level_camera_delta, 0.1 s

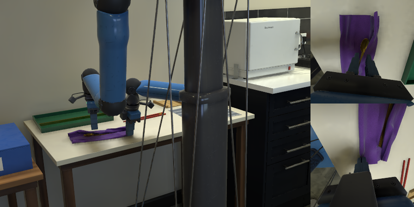R -133 547 1556, -12 97 22, -47 -26 84, 2. L -292 520 1581, 0 100 0, -21 0 98, 22. Base. Camera 568, -1 26 97, 100 4 0

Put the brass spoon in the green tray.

R500500500500500500498 L505504495500500500497 B500500500
